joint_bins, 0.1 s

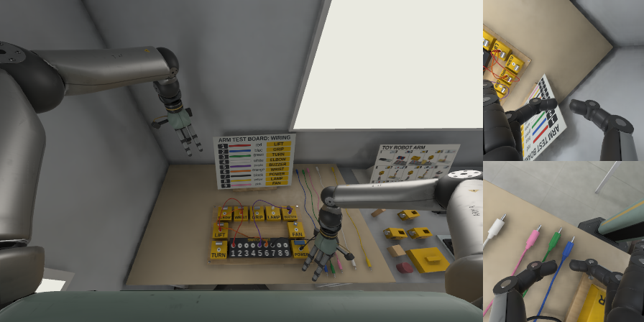R joints 72 49 -125 100 -67 -2 19, 260 -349 25, -47 -11 -88, -50 85 16, 16, tips 0 -18 129, 23 103 129, 0 16 130, -23 103 129. L joints 111 23 -124 67 -73 28 -13, 658 238 340, 0 -1 -100, 82 57 0, 16, tips 0 18 129, 23 -103 129, 0 -16 131, -23 -103 129. Torso joints 839. Base. Head 0 49. Camera 134 -1 802, 66 0 -75, 0 -100 0

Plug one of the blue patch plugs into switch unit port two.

125 126 128 124 131 128 126 33 128 128 128 128 128 128 128 128 128 128 128 128 128 128 128 128 128 128 128 33 128 128 128 128 128 128 128 128 128 128 128 128 128 128 128 128 128 128
